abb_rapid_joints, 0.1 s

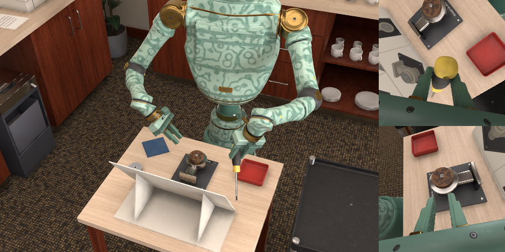R joints 13 36 -21 108 99 -89 154, 395 -153 138, 12 69 -71, 98 -18 -1, 23. L joints 55 21 -45 81 107 -119 -69, 506 100 205, -6 -36 -93, -47 83 -29, 32. Torso joints 457. Base. Camera 1627 203 1342, -73 -18 -66, -22 97 -2
T_ROB_R: MoveAbsJ [12.7,35.6,-20.7,108.4,99.3,-89.0,153.7], vmax, fine, tool0;
T_ROB_R: g_MoveTo 23.1;
T_ROB_L: MoveAbsJ [54.6,20.9,-45.0,80.9,107.2,-118.8,-69.4], vmax, fine, tool0;
T_ROB_L: g_MoveTo 32.4;
Set_torso [456.8];
Set_base [0.0,0.0,0.0];

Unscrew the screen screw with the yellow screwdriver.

T_ROB_L: MoveAbsJ [56.9,19.5,-46.7,81.4,116.0,-118.6,-57.2], vmax, fine, tool0;
T_ROB_L: g_MoveTo 0.4;
Set_base [0.0,0.1,0.0];
